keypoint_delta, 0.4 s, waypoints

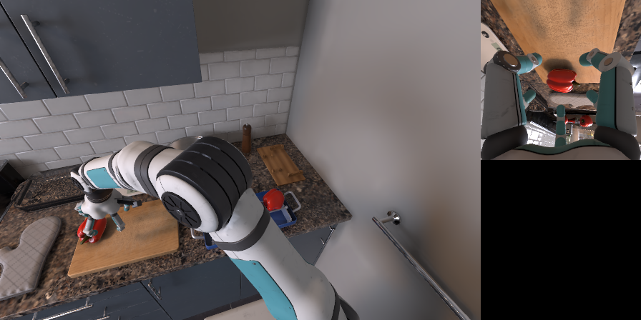R -446 612 408, -31 94 15, -76 -15 -64, 101, tips 0 -59 146, 55 -18 146, 34 47 146, -35 48 146, -55 -18 146. Base. Head -16 41. Camera 1677, 0 66 75, 100 0 0

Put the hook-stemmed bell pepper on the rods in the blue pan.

R439502491503502501491496503t500500500i500500500r500500500l500500500 B500500500
